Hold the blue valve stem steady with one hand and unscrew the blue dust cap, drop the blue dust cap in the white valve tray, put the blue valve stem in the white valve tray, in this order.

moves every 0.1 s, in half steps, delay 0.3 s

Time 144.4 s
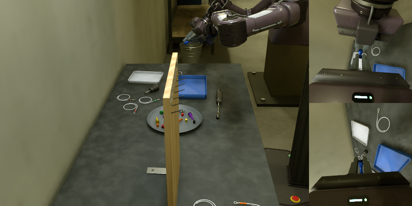C529 R534635651426561473565576496015e633626719 L539630644442551563575564518009e566587522

L499496498566444431500
L499496498564444432500
L499496498564444434500
L499496498564444434500
L499496498564444432500
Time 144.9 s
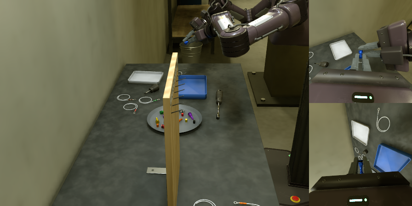C529 R534635651426561473564576495015e633626719 L540630644442551564565482574009e568595521

L499496498564444432500
L499496498562444432500
L499496498562444432500
L501498498564442434500
L501498496564442434500e518534503
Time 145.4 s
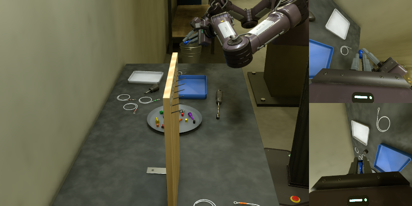C529 R534635651426561473565576495015e633626719 L540630644442551564492418557009e572605521

L501496496564444432500
L501498498564444432500
L501498498564444432500
L501498498564444432500
L501498498564444432500e525542516
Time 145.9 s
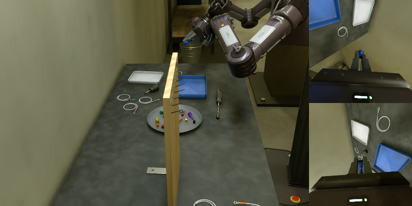C529 R534635650426561473565576496015e633626719 L540630644442551564426434485009e577616523

L501498498564444434500
L502498499564444434500
L504498499564446432500
L504496499564446432500
L504498499564444432500e548554543
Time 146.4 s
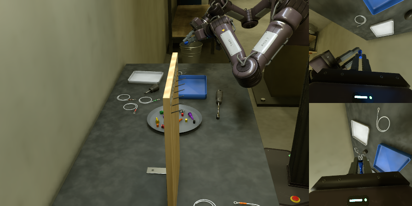C529 R534636651426562473565576496015e633626719 L539630643441550563434515427009e585629527

L504498499564444432500
L504496499564446432500
L504496499564446434500e570548563
L504496499564446434500
L504496499564446434500
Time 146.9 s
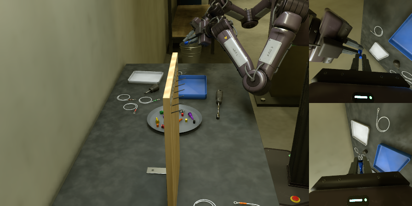C529 R534635651426562473565576496015e633626719 L539630643441551563506581441009e601644540

L503496497562448434500
L504494499560448435500e593516592
L502494499562446434500e604500601
L503496497556452442500
L503496495532472468500
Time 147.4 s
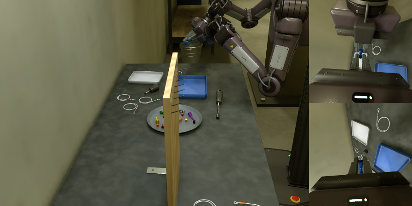C529 R534635651426561473565576496015e633626719 L540630643442551563572568512009e625653563

hold
hold
R501498498500500500500 L501498498500500500500
hold
hold
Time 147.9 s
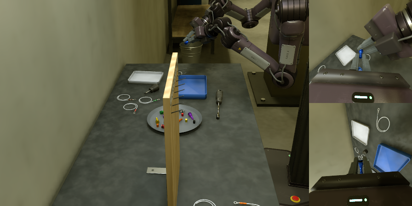C529 R534635651426561473565576496015e633626719 L540630643442551563581531550009e637652574

R502498499 L502498499
hold
L501498498500500500500
hold
hold
R501500502 L501500502
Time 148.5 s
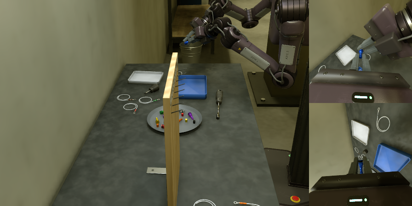C529 R534635651426561473564576496015e633626719 L540630643442551563581532549009e637652574

hold
hold
L501500498500500500500
hold
hold
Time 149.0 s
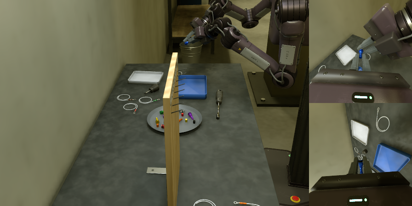C529 R534636651426561473565576496015e633626719 L540630643442552563581532549009e637652574

R499500502 L500500500502498499500
L501502502501498498500
hold
L501498498500500500514
L503498495500500500509
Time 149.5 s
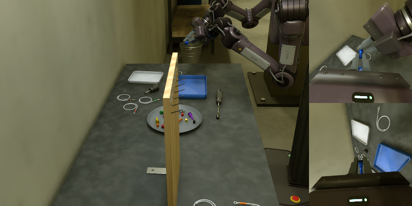C529 R534635651426561473565576496015e633626719 L540630643442551563581532548009e636652573

hold
hold
R501498498 L502498499500500500500
L502500499
hold
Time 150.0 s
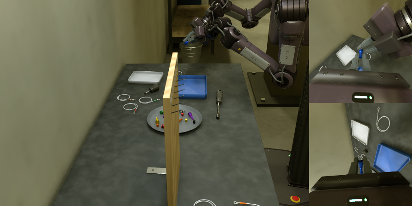C529 R534635651426561473565576496015e633626719 L540630643442552563581533548023e637652574

hold
hold
L502498499481518522500e499500502
L502498501460536543500e490502495
L502498501448546557500
L502498499442552565500
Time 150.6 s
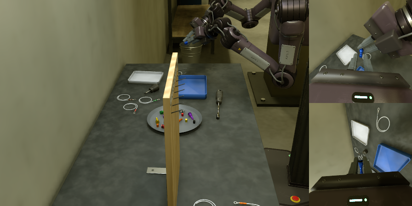C529 R534635651426561473565576496015e633626719 L540631643442552563581536546018e637652574

L499498498438556568500
L500498500438556568500e419496436
L502498501438554566500
L502498501438554566500
L502498501440556565500e416466426
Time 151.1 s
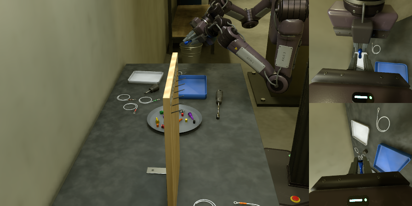C529 R534635651426561473565576496015e633626719 L540630643442551563550584478018e621653559

L504500501438556566500
L502500499438554568500
L502498501440556567500
L502498499438556566500
L502498499438554566500
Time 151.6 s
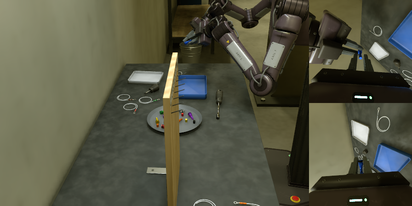C529 R534635651426561473565576496015e633626719 L540630644441551563472559425018e599642538

L502498501438554568500
L502498499438554568500
L504498499438556568500
L504498499438556568500
L502500499438554568500
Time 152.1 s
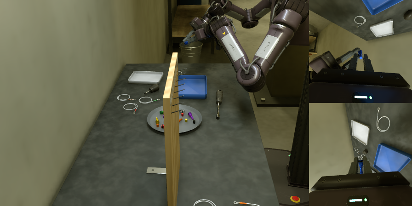C529 R534635651426561473565576496015e633626719 L540630644441551563421478443018e584628528

L502498499438554568500
L502498499436554568500
L502498501436554568500
L502498499438554568500
L504498499438554568500
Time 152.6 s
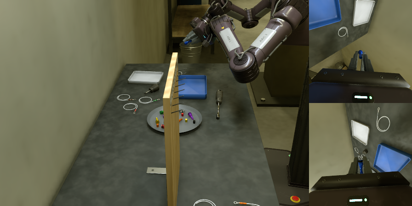C529 R534635651426561473565576496015e633626719 L539630644441551563446418516018e576615523

L504498499436554568500e480458495
L502498499436554568500
L502498499438554568500
L502500499438554566500
L502498499436554568500
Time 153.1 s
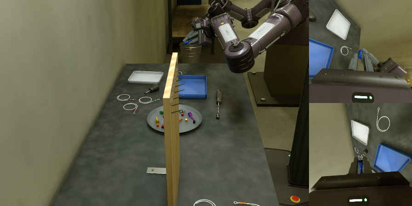C529 R534635651426561473565576496015e633626719 L540630644441550563523436573018e571604521

L502498499438554568500
L502498501444548560500
L502498501451542554500
L502500499454540549500
L504500499457538546500
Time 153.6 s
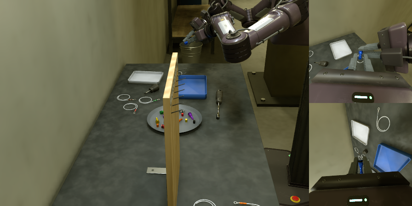C529 R534635651426561473565576496015e633626719 L539630644441550563578514561018e568595521

L502498499459536545500
L502498499461534545500
L502498499464532540500e493474504
L502498499466528535500e490466507
L502498499481516522500
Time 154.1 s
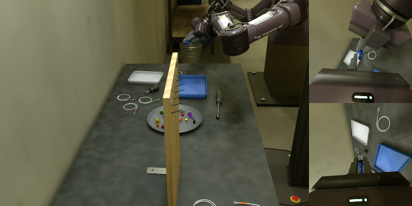C529 R534635651426561473565576496015e633626719 L540630644441550564573567514018e567590522

hold
L504500499498500501500
hold
hold
L502498499502500499482
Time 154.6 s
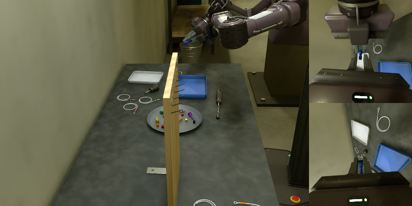C529 R534635651426561473565576496015e633626719 L540630644441550564557581489018e566585522

L501498498
hold
L501500498503496495500
L502500499525478472500
L502498501551456446500
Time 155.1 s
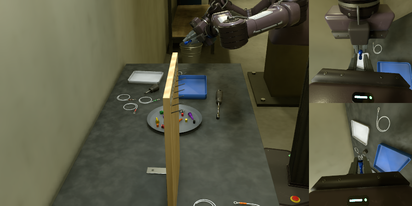C529 R534635651426561473565576496015e633626719 L539630643441550564558581490018e566585522

L502498499562448434500
L501498498564446434500
L503498497564446432500e508526498
L504498499562446432500
L502498501562446432500
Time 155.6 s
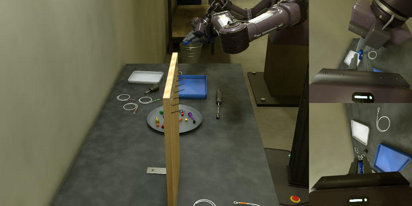C529 R534635651426561473565576496015e633626719 L539630644441550564580546538009e568592521

L502498501564446434500
L502498499564446434500
L503498497564446432500
L504498499564446432500
L504500499562446432500e510530505
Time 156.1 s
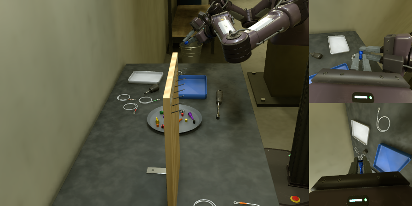C529 R534635651426561473564576496015e633626719 L539630643441550564551462577009e571601521

L502498499562446432500
L502498499562446432500
L504498499564446432500
L504498499564446434500
L504498499562446434500
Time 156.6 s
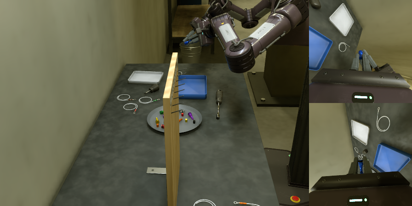C529 R534635651426561473564576496015e633626719 L540630643441550563473414543009e574610521

L504496499562446432500
L502496499564446432500e523540514
L502498499564446434500
L502498499564446434500
L501496498564446432500
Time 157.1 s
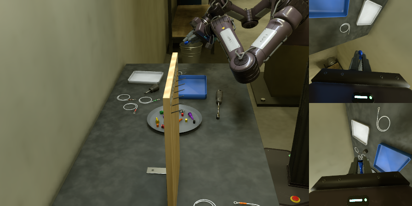C529 R534635650426561473564576496015e633626719 L540630643441551563421449468009e581622524

L501496498564446432500
L501496498562446434500
L501496498562444434500e549552540
L501496498562444434500
L501496498562446434500
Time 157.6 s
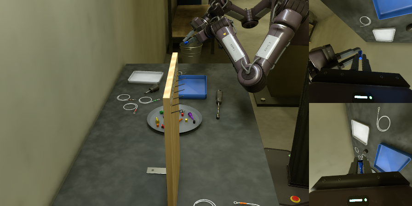C529 R534635650426561473564576496015e633626719 L540630643442550564445533424009e592636532

L501496498564446434500e570546563
L501496498564446432500
L501496496557448438500
L501496498535468463500
L501496498513488488500
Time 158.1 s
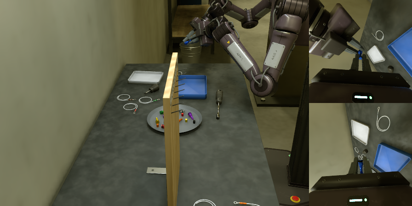C529 R534635650426561473565576496015e633626719 L540630643442550564522585453009e611650549

L501498496
hold
hold
L503496497499500502514
L503496497499500502509
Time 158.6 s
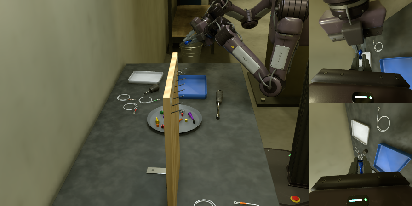C529 R534635650426561473565576496015e633626719 L540630643441550564550584479009e618652554

hold
hold
hold
hold
L502498501493504506500
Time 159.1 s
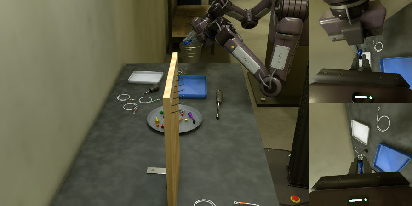C529 R534636651426561473565576496015e633626719 L540630643441550563550584480018e618652554

L502498501473524529500e457486467
L502500499449544554500
L499500498438552566500
L500500500436554568500
L502498501438554568500
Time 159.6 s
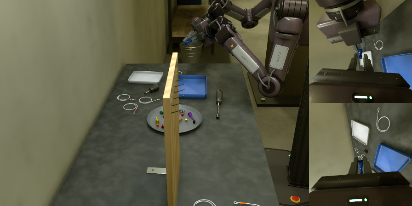C529 R534635651426561473564576496015e633626719 L540630643441550563532587462018e609649546

L502500501438554568500
L502498499438554568500
L502498499436554566500
L504498499436554566500
L502500499438554568500e457442473
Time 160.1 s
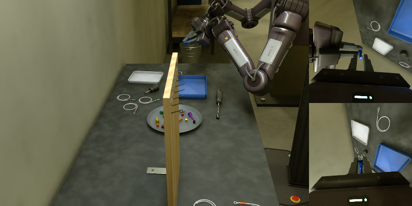C529 R534635651426561473565576496015e633626719 L540630643441550563454543423018e591634530

L502500499438554568500
L504498499436554568500
L504498499436554568500
L502498499438552566500
L502498501438552566500
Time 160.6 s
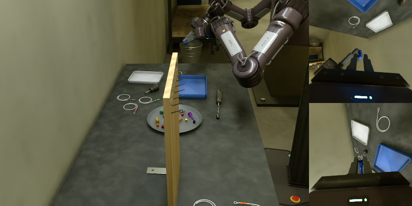C529 R534635651426561473565576496015e633626719 L539630643441550563419458458018e580620524

L502500499436554568500
L502500499436554568500
L502498499438554568500e482458495
L502498499438554568500
L502498499436554568500
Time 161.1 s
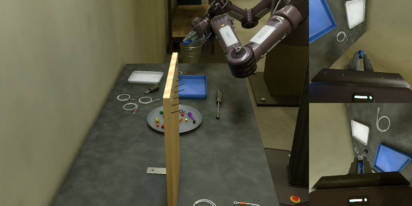C529 R534635651426561473565576496015e633626719 L539630643441550563462414533018e574609521

L504498501436554568500
L502498501438554568500
L502498499436554568500
L501500498436554568500
L504500499436554568500e488464501
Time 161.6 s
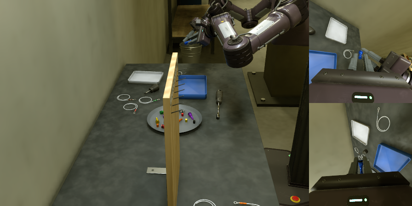C529 R534635651426561473565576496015e633626719 L540630643441550563541451577018e570599521

L502498499438554568500
L502498499438554568500
L502498499436552568500
L502498499436552568500
L502498501441550563500
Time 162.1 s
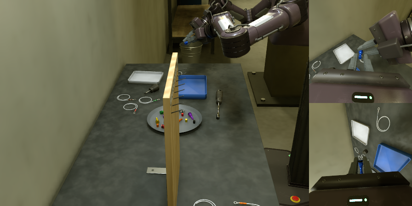C529 R534635651426561473565576496015e633626719 L539630643441550564581536547018e568590521

L502498499464532540500
hold
hold
hold
L504500499500500500482
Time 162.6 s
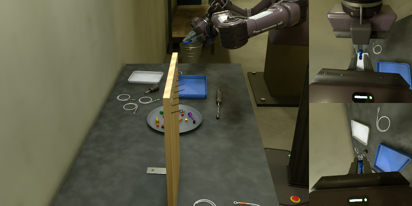C529 R534635651426561473565576496015e633626719 L539630643441550563557581490018e566585522

hold
hold
hold
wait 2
L502498501514488484500
L502498501540466457500
